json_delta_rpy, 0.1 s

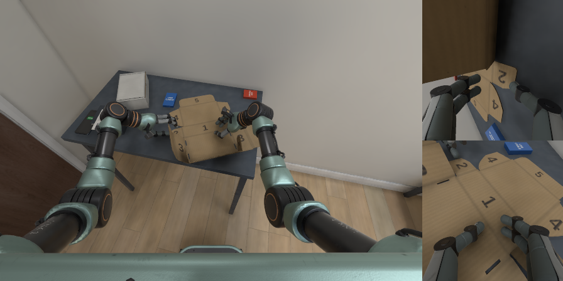R 640 -33 803, 32 58 -75, 94 -32 15, 28, tips 0 -23 146, 12 22 147, -12 22 147. L 622 175 823, 27 -70 -66, -16 64 -75, 49, tips 0 38 146, 12 -28 146, -12 -28 147. Base. Head 0 55. Camera 123 2 1445, 57 0 -82, 0 -100 0

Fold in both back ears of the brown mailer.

{"right": {"grip": 0.25}, "left": {"position": {"x": 0.2, "y": -1.3, "z": -1.3}, "rotation": {"roll": 0.6, "pitch": 0.3, "yaw": 0.0}, "grip": 0.35, "thumb": {"thumb_x": 0.0, "thumb_y": 1.4, "thumb_z": 0.2}, "index": {"index_x": 0.0, "index_y": 1.1, "index_z": 0.0}, "middle": {"middle_x": 0.0, "middle_y": 2.3, "middle_z": 0.0}}}
